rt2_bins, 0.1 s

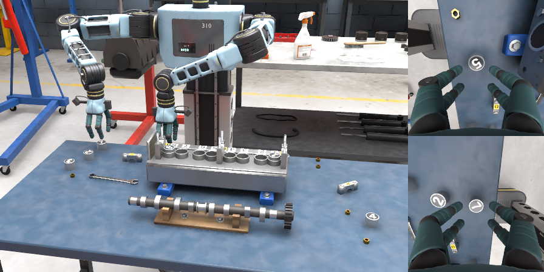R 352 -327 871, 0 0 -100, -100 1 0, 44, tips 19 -30 131, 19 30 131, -19 30 131, -19 -30 131. L 368 -67 862, -1 -1 -100, 100 0 -1, 45, tips 19 30 131, 19 -31 131, -19 -30 131, -19 30 131. Base. Camera 1732 320 1516, -90 -17 -41, -18 98 -1

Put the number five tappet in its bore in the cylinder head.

0 128 128 128 128 128 128 154 128 128 128 128 128 128 128 128 128 128 128 128 128 128 123 128 128 128 154 128 128 128 128 128 128 128 128 128 128 128 128 128 128 128
